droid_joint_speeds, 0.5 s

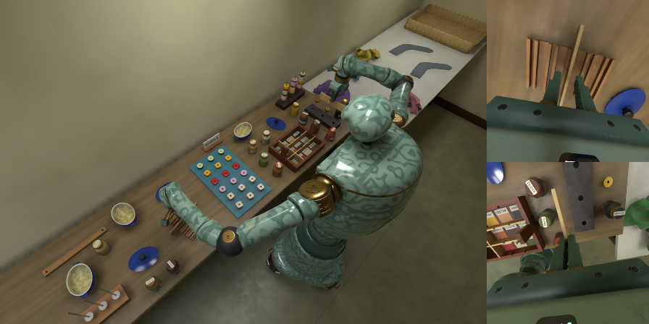R joints 91 77 -68 119 144 -131 -90, 388 -373 1073, 0 0 -100, 0 -100 0, 4. L joints 68 76 -67 76 116 -100 -47, 441 577 920, -1 0 -100, 97 23 -1, 24. Torso joints 328. Base. Camera -43 697 1958, 41 -41 -82, -68 -73 2

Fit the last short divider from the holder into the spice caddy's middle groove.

[0.00, 0.00, 0.00, 0.00, 0.00, 0.00, 0.00, 1.00, -0.04, 0.00, -0.01, 0.00, -0.03, 0.07, -0.03, 0.78, 0.000, 0.000, 0.000, 0.000]
